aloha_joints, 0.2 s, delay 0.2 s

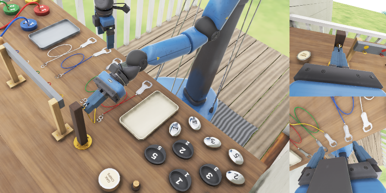R joints -25 25 85 0 -110 25, 531 -5 122, 0 0 -100, 0 -100 0, 94. L joints 8 16 79 -24 -25 -155, 731 344 168, 90 30 -31, 31 -95 0, 3. Torso joints 784. Camera 839 829 833, -34 -53 -78, -89 46 8
[0.137, 0.274, 1.380, -0.418, -0.435, -2.703, 0.03, -0.437, 0.435, 1.477, 0.000, -1.911, 0.437, 1.00, 0.784]

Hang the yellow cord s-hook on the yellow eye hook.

[0.125, 0.237, 1.448, -0.417, -0.468, -2.706, 0.00, -0.437, 0.434, 1.478, 0.000, -1.912, 0.437, 1.00, 0.784]
